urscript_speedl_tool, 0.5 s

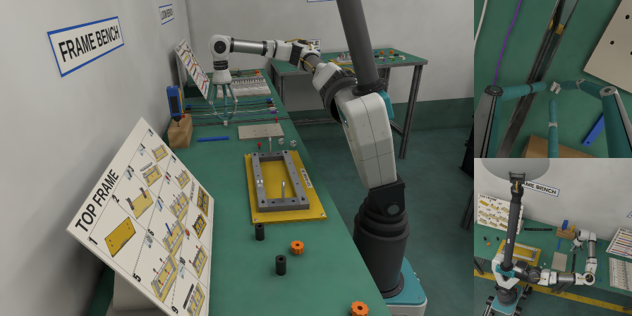R -84 475 1316, 0 100 0, -6 0 -100, 28, tips 0 -20 200, 18 11 200, -18 10 200. Base. Camera 510, -3 46 89, 100 7 0

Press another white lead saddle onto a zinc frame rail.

speedl(in_tool([0.000, 0.000, 0.035, 0.00, 0.00, 0.02]), a=5)
rq_move(214)
set_thumb([0.000, 0.000, 0.000])
set_index([0.000, 0.000, 0.000])
set_middle([0.000, 0.000, 0.000])
set_base([0.000, 0.000, 0.000])
